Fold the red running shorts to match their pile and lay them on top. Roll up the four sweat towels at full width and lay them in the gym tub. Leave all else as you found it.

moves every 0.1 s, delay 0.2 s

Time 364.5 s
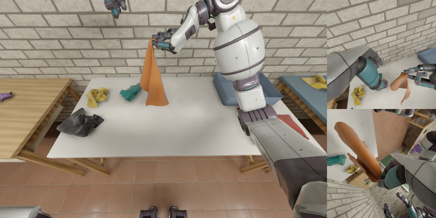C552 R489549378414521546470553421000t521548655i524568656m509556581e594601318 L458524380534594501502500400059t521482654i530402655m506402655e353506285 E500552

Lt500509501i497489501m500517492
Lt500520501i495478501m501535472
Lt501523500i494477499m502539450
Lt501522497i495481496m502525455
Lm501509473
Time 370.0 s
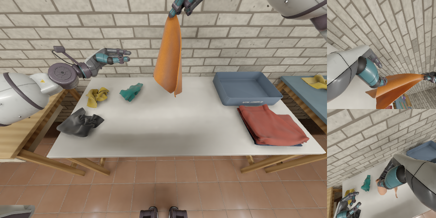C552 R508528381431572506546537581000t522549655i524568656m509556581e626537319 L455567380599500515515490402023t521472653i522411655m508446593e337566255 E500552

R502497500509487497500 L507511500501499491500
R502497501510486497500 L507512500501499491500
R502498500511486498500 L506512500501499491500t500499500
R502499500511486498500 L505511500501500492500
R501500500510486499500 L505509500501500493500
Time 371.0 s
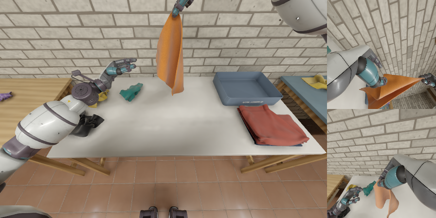C552 R509527381436577501504502600000t522549654i524568656m509556581e634544312 L460577380595474515513490401022t521472653i522412655m508446593e355609249 E500552

hold
hold
hold
hold
hold
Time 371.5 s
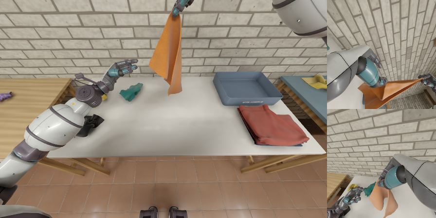C552 R509527381435576501501500600000t522549654i524568656m509556581e635545311 L461578380594470515513490401022t521472653i522412655m508446593e359615248 E500552

hold
hold
hold
hold
hold
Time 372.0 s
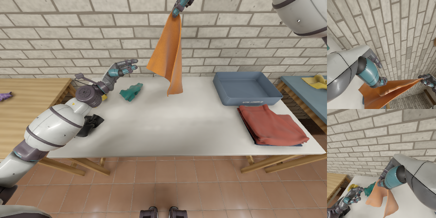C552 R509527381435576501501500600000t522549654i524568656m509556581e635545311 L461578380594470515513489401022t521472653i522412655m508446593e359614248 E500552

hold
hold
hold
hold
hold
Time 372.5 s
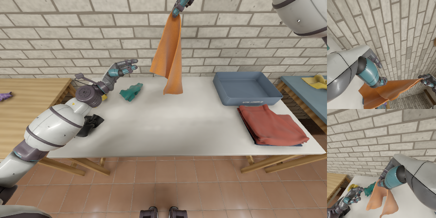C552 R509526381435576501501500600000t522549654i524568656m509556581e635545311 L461578380594471515513489401022t521472653i522412655m508446593e359614248 E500552

hold
hold
hold
hold
hold
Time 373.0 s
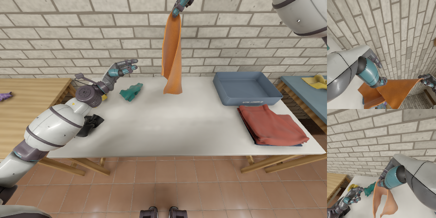C552 R509526381435576501501500600000t522549654i524568656m509556581e635545311 L461578380594471515513489401022t521472653i522412655m508446593e359614248 E500552

hold
hold
hold
hold
hold
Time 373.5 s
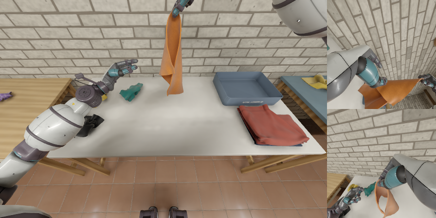C552 R509526381435576501501500600000t522549654i524568656m509556581e635545311 L461578380594471515513489401022t521472653i522412655m508446593e359614248 E500552

hold
hold
hold
hold
hold
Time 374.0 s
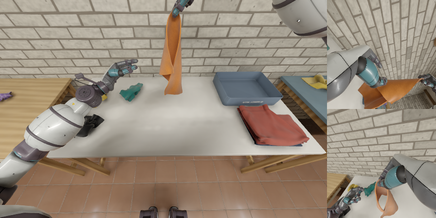C552 R509526381435576501501500600000t522549654i524568656m509556581e635545311 L461578380594471515513489401022t521472653i522412655m508446593e359614248 E500552

hold
hold
hold
hold
hold
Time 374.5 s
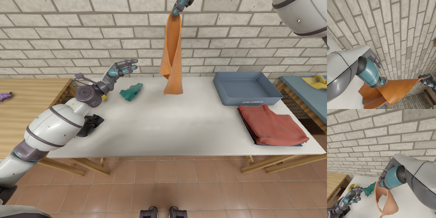C552 R509526381435576501501500600000t522549654i524568656m509556581e635545311 L461578380594471515513489401022t521472653i522412655m508446593e359614248 E500552

hold
hold
hold
hold
hold
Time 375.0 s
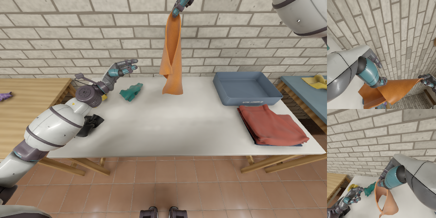C552 R509526381435576501501500600000t522549654i524568656m509556581e635545311 L461578380594471515513489401022t521472653i522412655m508446593e359614248 E500552

hold
hold
hold
hold
hold
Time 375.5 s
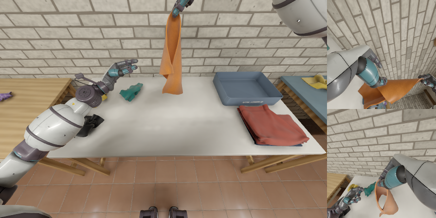C552 R509526381435576501501500600000t522549654i524568656m509556581e635545311 L461578380594471515513489401022t521472653i522412655m508446593e359614248 E500552

hold
hold
hold
hold
hold
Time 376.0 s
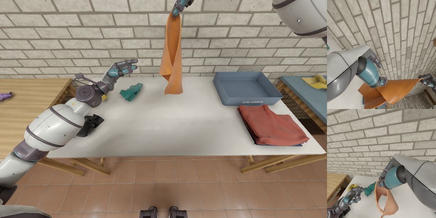C552 R509526381435576501501500600000t522549654i524568656m509556581e635545311 L461578380594471515512489401022t521472653i522412655m508446593e359614248 E500552

hold
hold
hold
hold
hold
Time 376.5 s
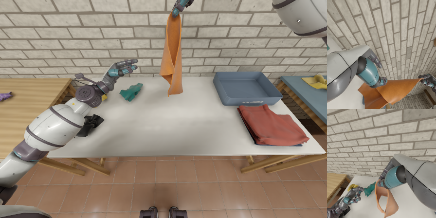C552 R509526381435576501501500600000t522549654i524568656m509556581e635545311 L461578380594471515512489401022t521472653i522412655m508446593e359614248 E500552

hold
R500500500500503498500
R500499499500506497500
R499499498500507497500
R499500499500508498500
R499500499500509498500
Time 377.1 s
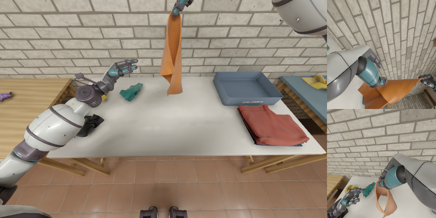C552 R509526381438578505508500600000t522549654i524568656m509556581e634543312 L461578380594470515512490401022t521472653i522412655m508446593e359615249 E500552

R499499499500510497500
R500499499499511497500
R499499499499512497500
R499499499500512497500
R499499499499512497500
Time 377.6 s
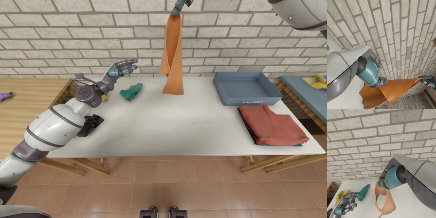C552 R510526381442580515525500597000t522549654i524568656m509556581e631539315 L461578380594470515512489401022t521472653i522412655m508446593e359615248 E500552

R499499500499513497500
R499499500499513497500
R499499499499513497500
R499499499499514497500e484483510
R498499499498515497500e486475508
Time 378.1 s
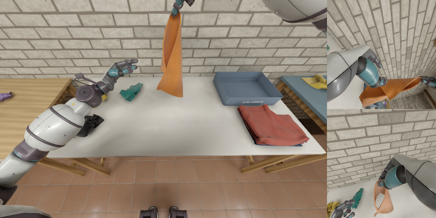C552 R510526381451583526547500588000t522549654i524568656m509556581e625534320 L461578380594470515512489401022t521472653i522412655m508446593e359615248 E500552

R498499500498515497500e486470506
R499499500498515497500e486468505
R499499500498515498500e484467504
R499499500498515498500e484468503
R499497500498515498500e483467502
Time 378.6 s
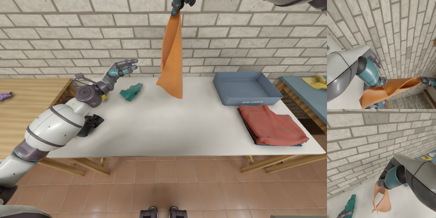C552 R510526382463586536569500572000t521550654i524568656m509556581e617521323 L461578380594470515512489401022t521472653i522412655m508446593e359615248 E500552

R499499499497515498500e481468502
R499500500497515498500e479470502
R498498500498515498500e479470501 L500499500
R498499500497515498500e479466498
R499500501497515498500e480463495
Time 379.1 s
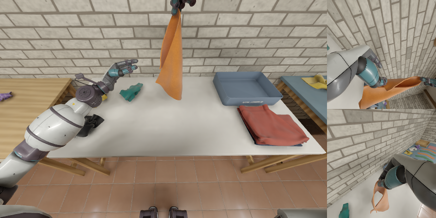C552 R510526382476588541587500549000t521550654i524568656m509556581e608505324 L461578380594470515512490401022t521472653i522412655m508446593e359615249 E500552

R499498500497515499500e478462494
R498499500497515499500e477466493 Le500499499
R498498500498514499500e478467492
R499501500497514499500e477473494
R499499500497514499500e476475494
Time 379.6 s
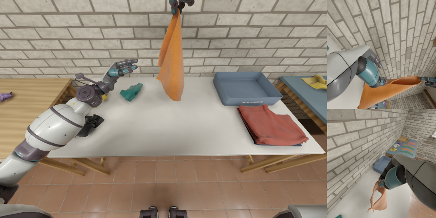C552 R510526383490590542597500523000t521550654i524568656m509556581e597486322 L461578380594470515512490401022t521472653i522412655m508446593e360615249 E500552

R499498501498513499500e477476493
R499501500498512500500e478481495
R499498500499508500500e485484494
R500499500499504500500e491489495
hold
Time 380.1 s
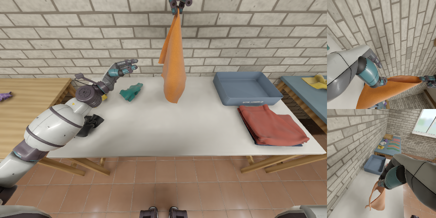C552 R510525382500592540600500499000t520550654i524568656m509556581e585473317 L461577380594470515512490401022t521472653i522412655m508446593e359615248 E500552

hold
hold
hold
hold
hold
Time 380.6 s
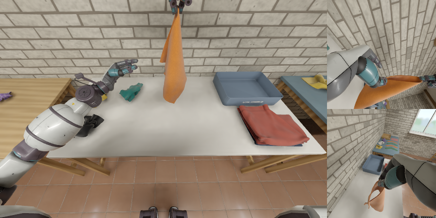C552 R510525382501592539600500497000t520550654i524568656m509556581e583470316 L461577380594471515513489401022t521472653i522412655m508446593e359614248 E500552

hold
hold
hold
hold
hold
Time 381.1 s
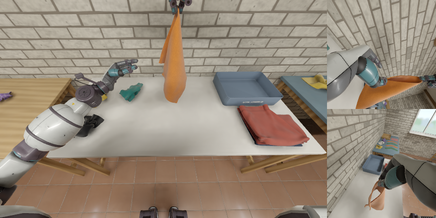C552 R510525382501592539600500497000t520550654i524568656m509556581e583470316 L461577380594471515513489401022t521472653i522412655m508446593e359614249 E500552

hold
hold
hold
hold
hold
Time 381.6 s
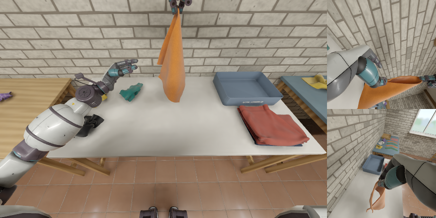C552 R510525382501592539600500497000t520550654i524568656m509556581e583470316 L461577380594471515513489401022t521472653i522412655m508446593e359614249 E500552

hold
hold
hold
hold
hold
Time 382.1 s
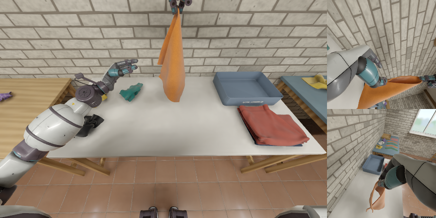C552 R510525382501592539600500497000t520550654i524568656m509556581e583470316 L461577380594471515513489401022t521472653i522412655m508446593e359614248 E500552

hold
hold
hold
hold
hold
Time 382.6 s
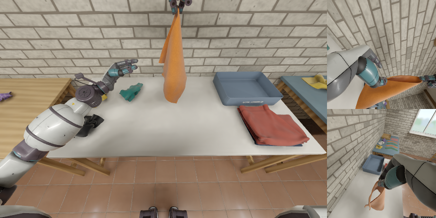C552 R510525382501592539600500497000t520550654i524568656m509556581e583470316 L461577380594470515513489401022t521472653i522412655m508446593e359614248 E500552

hold
hold
hold
hold
hold
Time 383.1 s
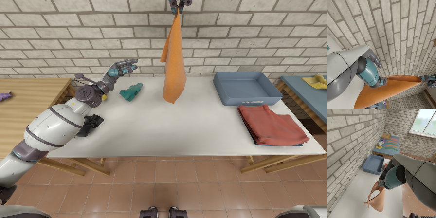C552 R510525382501592539600500497000t520550654i524568656m509556581e583470316 L461577380594471515513489401022t521472653i522412655m508446593e359614248 E500552

hold
hold
hold
hold
hold
